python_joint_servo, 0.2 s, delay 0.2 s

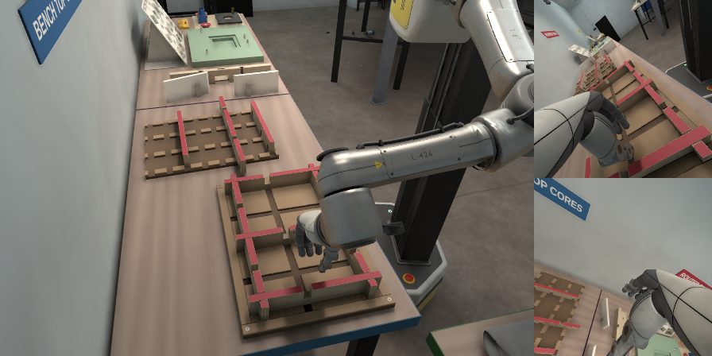R joints 91 56 -52 103 -107 96 -117, 597 -109 1357, 0 0 -100, 100 0 0, 104, tips 9 -10 133, 25 112 135, 7 113 135, -11 113 131. L joints -15 69 10 84 106 -80 -91, 357 659 932, 2 4 -100, -33 94 3, 26, tips 15 -29 134, 25 -72 135, 6 -72 135, -11 -72 132. Torso joints 875. Base. Camera 428 1145 1526, 5 -78 -63, -100 -6 -1
right.servo_j([1.584, 0.981, -0.913, 1.803, -1.873, 1.673, -2.041])
right.gripper.move(0.104)
right.move_thumb(0.009, -0.010, 0.133)
right.move_index(0.025, 0.112, 0.135)
right.move_middle(0.007, 0.113, 0.135)
right.move_ring(-0.011, 0.113, 0.131)
left.servo_j([-0.253, 1.201, 0.170, 1.458, 1.850, -1.388, -1.582])
left.gripper.move(0.026)
left.move_thumb(0.015, -0.029, 0.134)
left.move_index(0.025, -0.072, 0.135)
left.move_middle(0.006, -0.072, 0.135)
left.move_ring(-0.011, -0.072, 0.132)
torso.move(0.875)
base.move(0.000, 0.000, 0.000)

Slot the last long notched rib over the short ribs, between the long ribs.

right.servo_j([1.584, 0.980, -0.913, 1.802, -1.874, 1.673, -2.041])
left.servo_j([-0.307, 1.144, 0.106, 1.846, 1.623, -1.063, -0.972])
left.gripper.move(0.027)
left.move_index(0.025, -0.071, 0.135)
